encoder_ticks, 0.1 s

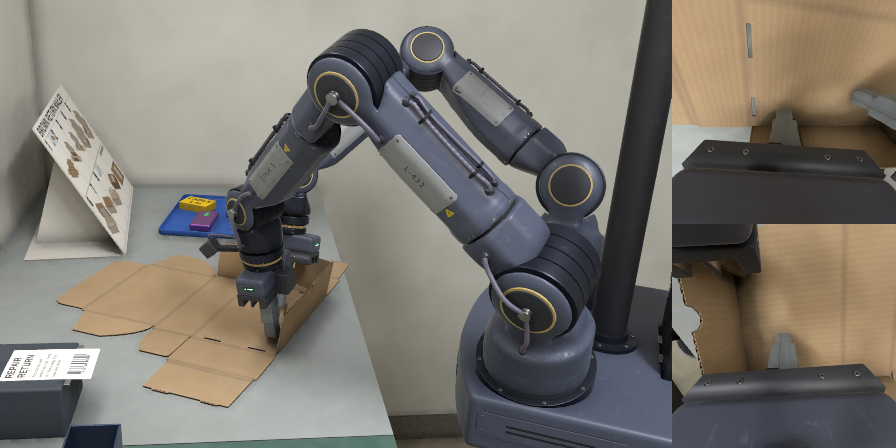R joints -1 56 19 88 -31 43 -54, 513 -19 17, 0 26 -96, 100 1 1, 0. L joints -12 49 -2 94 -15 45 24, 477 90 21, -8 -12 -99, 2 -99 12, 0. Torso joints 487. Base. Camera 20 1105 632, 31 -88 -36, -94 -34 4
2032,2683,2270,3050,1692,2538,1435,0,1913,2600,2028,3122,1873,2562,2318,0,487,0,0,2048

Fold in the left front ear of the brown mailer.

2034,2697,2265,3049,1689,2531,1434,0,1916,2596,2038,3134,1884,2566,2315,0,486,0,0,2048
